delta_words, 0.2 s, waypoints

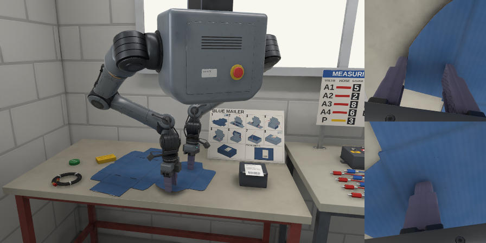R 44 584 1284, -7 99 -14, -45 -16 -88, 0. L -47 571 1064, 2 100 6, 38 -6 92, 48. Base. Camera 599, 0 26 97, 100 0 0

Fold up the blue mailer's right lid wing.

R right 5 down 13 near 10 tipnear 1 cw 1 tipright 1 L right 7 up 18 away 15 tipaway 2 tipright 1 close 4 B500500500
